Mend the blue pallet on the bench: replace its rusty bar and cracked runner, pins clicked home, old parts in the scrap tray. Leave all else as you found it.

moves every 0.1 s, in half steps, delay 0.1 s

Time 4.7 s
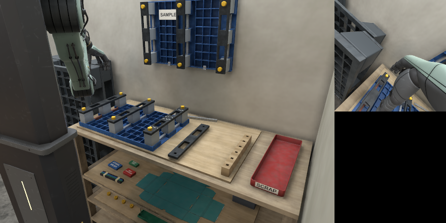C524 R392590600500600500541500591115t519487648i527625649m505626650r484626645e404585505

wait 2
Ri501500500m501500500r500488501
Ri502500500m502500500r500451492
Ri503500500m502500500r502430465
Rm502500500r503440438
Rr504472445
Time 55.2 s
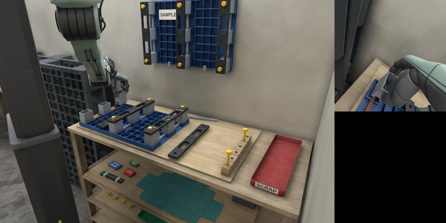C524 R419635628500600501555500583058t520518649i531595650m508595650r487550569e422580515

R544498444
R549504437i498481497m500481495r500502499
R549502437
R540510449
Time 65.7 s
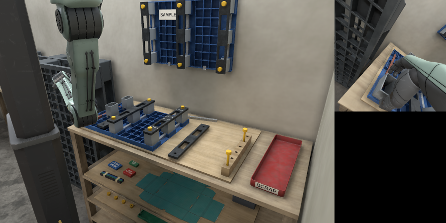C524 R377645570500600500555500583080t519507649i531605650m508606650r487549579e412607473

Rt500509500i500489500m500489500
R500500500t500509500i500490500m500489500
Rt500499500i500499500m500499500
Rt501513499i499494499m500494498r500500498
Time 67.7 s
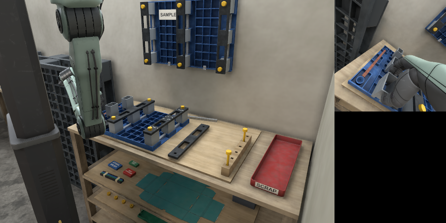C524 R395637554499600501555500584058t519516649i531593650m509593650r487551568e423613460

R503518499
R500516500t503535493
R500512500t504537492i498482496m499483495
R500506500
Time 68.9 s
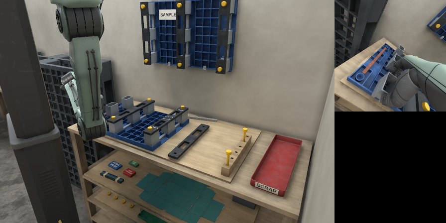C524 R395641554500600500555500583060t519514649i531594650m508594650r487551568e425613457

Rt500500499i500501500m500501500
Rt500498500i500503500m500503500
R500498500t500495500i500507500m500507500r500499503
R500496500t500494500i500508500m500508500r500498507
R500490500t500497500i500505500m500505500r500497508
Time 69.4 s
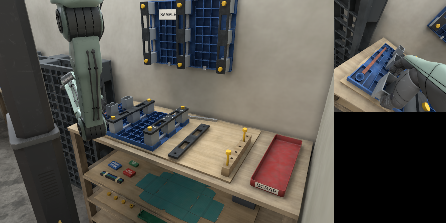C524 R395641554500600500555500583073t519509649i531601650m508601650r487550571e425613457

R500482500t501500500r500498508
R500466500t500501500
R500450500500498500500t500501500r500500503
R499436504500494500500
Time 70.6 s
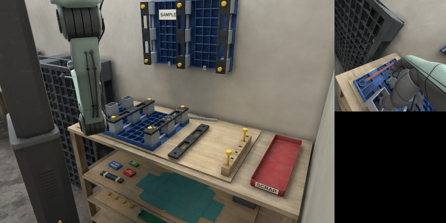C524 R392626562500600500512500599075t519509648i531603650m508603650r487548580e425612464

R492508523500462500500
R492510523501462503500
R494510523501464503500
R494508523502464501500
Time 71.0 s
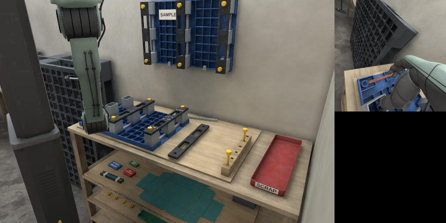C524 R391628567500600500483500599075t519509648i531603650m508603650r487548580e426611467

R491506524502464501500
R491508524500464500500
R492510523500462500500
R494508523499462502500
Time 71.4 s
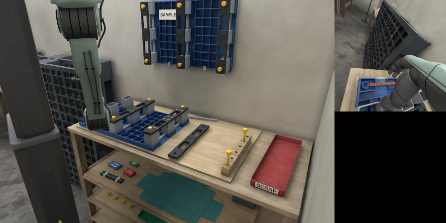C524 R389629572501600500459500591075t519509648i531603650m508603650r487548580e427610471

R494508523499464502500
R492508523502464501500
R492512523502464501500
R492524523500464500500
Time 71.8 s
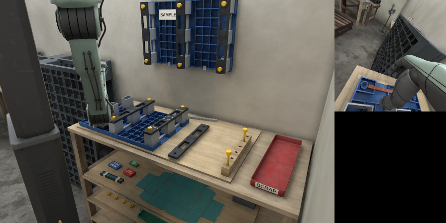C524 R387632577500600500434500575075t519509648i531603650m508603650r487548580e427607479

R494540523500464500500
R496566518500472500500
R498582512500482500500
R498574506502490501500
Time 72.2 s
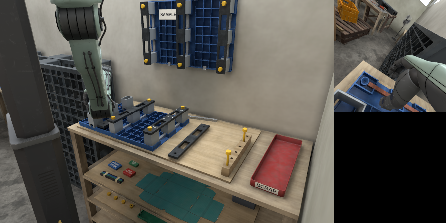C524 R386646582501600499417501556075t519509648i531603650m508603650r487548580e428604486

R499554502
R500530500
R500510500
hold
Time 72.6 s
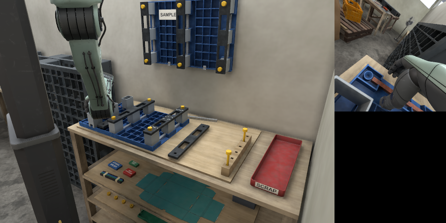C524 R385653582500600501416500555075t519509648i531603650m508603650r487548580e428604485

hold
hold
R501506498t500504500i500496500m500496500
R499514497t500508500i500493500m500493500
R499518497t500511500i500490500m500490500
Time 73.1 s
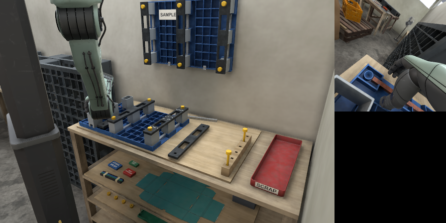C524 R385654582500600501417500555071t519511648i531601650m508601650r487548580e428604485

R498516499t500512500i500490500m500489500
R500514500t500511500i500489500m500489500
R500514500t500509500i500489500m500489500
R500512500t500509500i500489500m500489500
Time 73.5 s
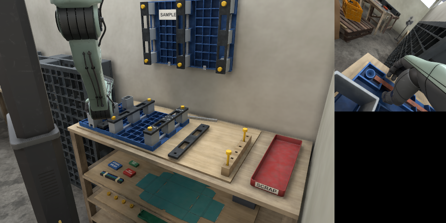C524 R385658582500600501417500555044t520524649i531587650m508587650r487548580e428604485

R501510498t500509500i500489500m500489500
R500506500t500509500i500489500m500489500
Rt500510500i500494500m500494500
R500500500t500510500i500494500m500494500
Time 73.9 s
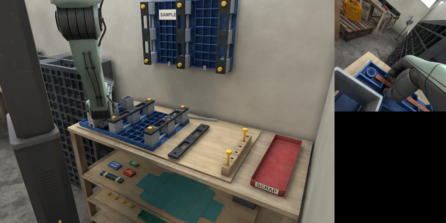C524 R385660582500600501416500555020t520535649i531574650m508573650r487548580e428604485

Rt500505499i499495499m500496499r500500499
Rt502517493i498488496m499489495r500500497
Rt502521491i498487495m499488494r500500496
Rt502520492i498490496
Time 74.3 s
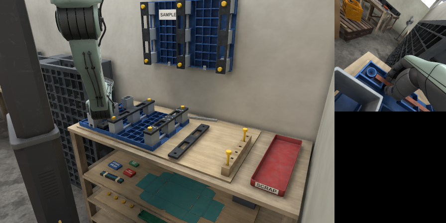C524 R385660582500600501416500555009t520541648i531569649m508569649r487548577e428604485

R500498500499500502500t503525491i498487496m499487495r500500496
R502494501497500501500t503527490i497486495m499486494
R503488503495500502500r500500497
R503480503492500505500t503524491m499487494r500501497
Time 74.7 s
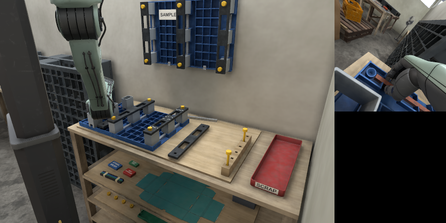C524 R385659582499600499416500555009t519541648i530569650m508569650r487548573e428604486

R504472506489500507500t503522492i498488495m499488494r500501497
R504470506488500508500t502519493i499489496m499489495r500501497
R502476501489500507500t502518494i499490496m499490495r500501497
R488486481t502517495i498490497m499490496
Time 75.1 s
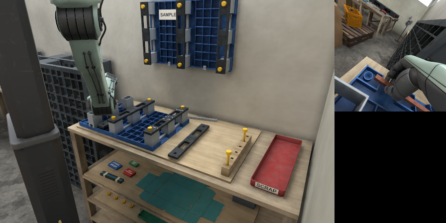C524 R386654583494599491416500555009t519541648i531569650m508569650r487549570e429602490

R474496461i498491497r500501498
R469504452m500491496r500502499
R472506455503500499500t502516495i499492497
R481510472505500498500t502515495i499493497m500492496
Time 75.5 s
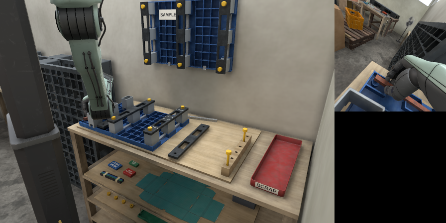C524 R380653575494599490416500555010t519540648i531568650m508569650r487551568e428604485

R492512488506500496500t502514496m499493497
R500508496i498493498
R500502500t501515495
Rt502516495m500492496
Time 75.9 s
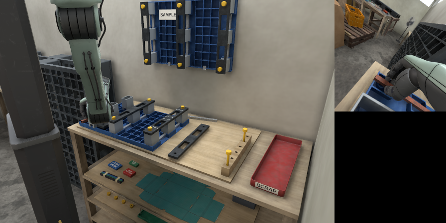C524 R378655572496600493417500555010t519540648i530568650m508569650r487552568e427607480

hold
Rt502515495i499492497
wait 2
R498500499
hold
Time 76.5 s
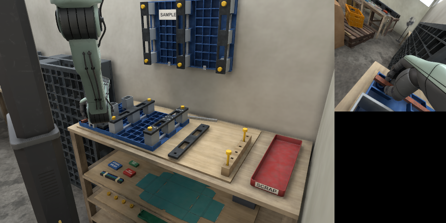C524 R378655572496600493417500555010t520540648i531568650m509568650r487552568e427607480

R500500500
Rt501517495
hold
Rt501509498i499496499m499496499
Rt501500500i500499500m500499500
Rt500499500i500501500m500501500
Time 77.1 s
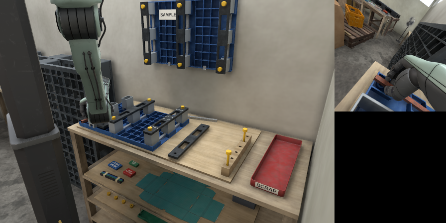C524 R378655572496600493417500555011t520539648i531569650m508569650r487552568e427606480

hold
Rt500500499i500501500m500501500
R500498500t500499500i500502500m500502500
R502494501t500495500i500506500m500506500r500500501
R502490505t500494500i500508500m500508500r500498505
R511490517t500496500m500506500r500497508
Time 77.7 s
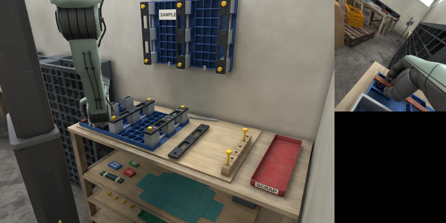C524 R379655572496600493417500555017t520536648i531572650m508572650r487552568e427606480

R524496534t500499500r500497508
R533502549t500502500r500499506
R537504556r500500504
R534510551
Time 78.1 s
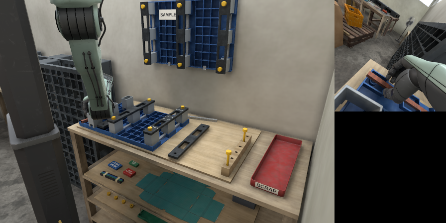C524 R383654579496600493416500555026t519532648i531578650m509578650r487548577e428604486

R524518534r500500502
R513520518
R505510508
hold
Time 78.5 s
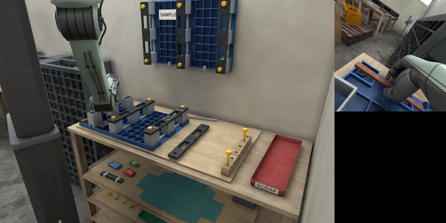C524 R388657588495600493416500555025t520534648i531578650m509578650r487549580e430599494

hold
hold
Rt500502501i500496500m500496500
Rt500506501i500494500m500495500
Rt500506500i500494500m500495500
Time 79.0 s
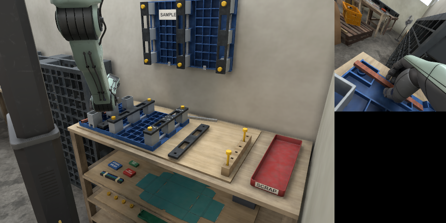C524 R389658588496600493417500555024t520534648i531577650m509577650r487549580e430599494

Rt500506500i500494500m500495500
Rt500504498i500498499m500499499
Rt501513496i499494498m499494498r500500497
Rt502523492i498490496m499491496r500500496
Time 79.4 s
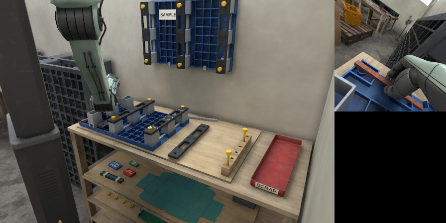C524 R389658588496600493417500555013t520540649i531571650m509572650r487549580e430599494

R500500500t503527490i497487495m499488495
R500498500i498487495r500500497
R500492500t503525490r500500497
R500482500t503524491i498488496r500500497
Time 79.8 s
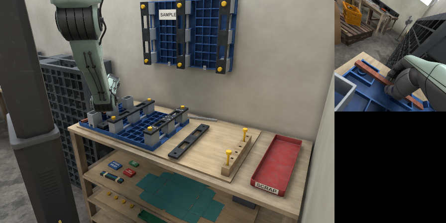C524 R389658588496600493417500555009t519542648i531570650m508570649r487549575e430599494

R500464500t503522492i498489496m499490495r500500497
R500446500t502521492r500501497
R503424497500502500500t502520493i498489496m499491496r500501497
R511404493500504500500t502519493i498490496r500501497
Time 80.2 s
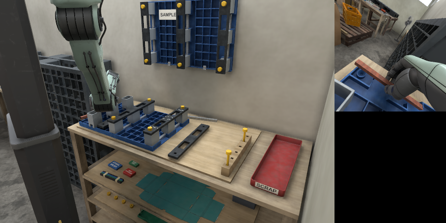C524 R389648588496600493417500555009t519542648i531570650m508571649r487549571e430599494

R526400486500510500500r500501497
R543410475500516500500
R565436462500524500500r500502499
R582460451498530499500
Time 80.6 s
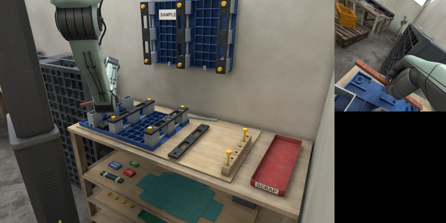C524 R396628584495600495423499563009t519542648i531570649m508571649r487551568e433602489

R592484447498534499500
R594498447498536499500t502520493
R595502446499538497500
R595502446499538497500
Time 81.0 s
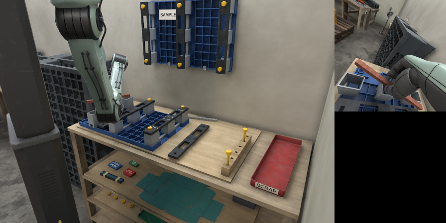C524 R416625572493600497442499581009t519542648i531570649m508571649r487552568e439609475

R595502446499536497500
R595502446499536497500
R595502446499536497500
R593502445499536497500
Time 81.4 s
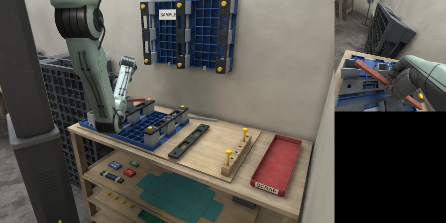C524 R437625561493600499467499594009t519542648i531570649m508571649r487552568e441613461

R595502446499536497500
R594502447499538497500
R594502447499538497500
R595502446499536497500
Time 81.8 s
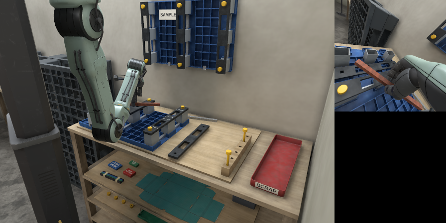C524 R455625550494600500491499600009t519542648i531570649m508571649r487552568e441615452

R595502446499536497500
R595502446499538497500
R595502446497538497500
R595502446497536497500
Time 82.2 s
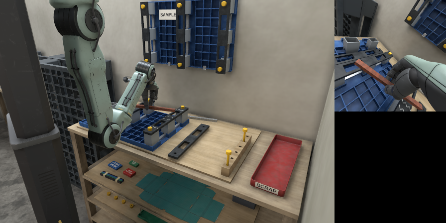C524 R475625538494600502519499598009t519542648i531570649m508571649r487552568e440615445

R595502446499536497500
R595502446499538497500
R594500447499538497500
R594500447497536497500
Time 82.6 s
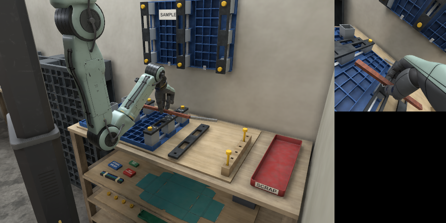C524 R496626527495600503546499589009t519542648i531570649m508571649r487552568e440615443

R595502446496536499500
R595502446498538499500
R595500446499538497500
R595500446497538497500
